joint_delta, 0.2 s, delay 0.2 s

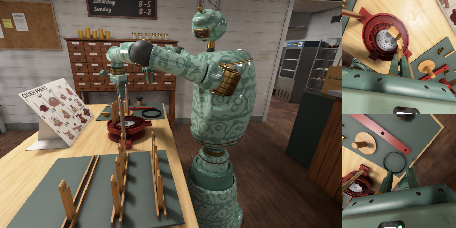R joints 135 64 -114 117 -108 110 -130, 420 -309 230, 0 1 -100, -59 -81 -1, 34. L joints 117 4 -106 66 -99 102 -113, 546 1 202, 0 0 -100, 63 -77 0, 6. Torso joints 300. Base. Camera 271 875 442, 0 -93 -36, -100 -1 2

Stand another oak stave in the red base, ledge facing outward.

L499499499496498498500494 B500500500
